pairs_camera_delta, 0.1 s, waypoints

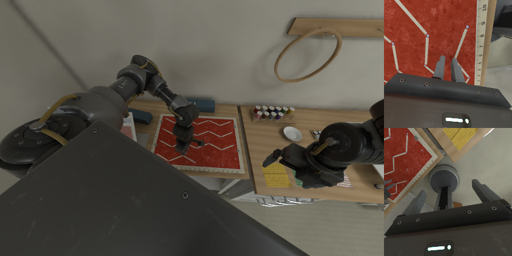R 292 143 400, 0 56 83, 85 44 -29, 110. L -36 128 722, 0 56 83, -48 73 -49, 16. Base. Head 32 56. Camera 1519, 0 -56 -83

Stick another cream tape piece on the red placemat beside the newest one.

R: position x=-1 y=+0 z=+0 rotation rx=+0.0 ry=+0.0 rz=+0.0 | L: position x=-32 y=-70 z=+15 rotation rx=-0.1 ry=-7.2 rz=-10.7 | base forward=+0 left=+0 turn_left=+0.0 | head pan=-0.7 tilt=-0.3
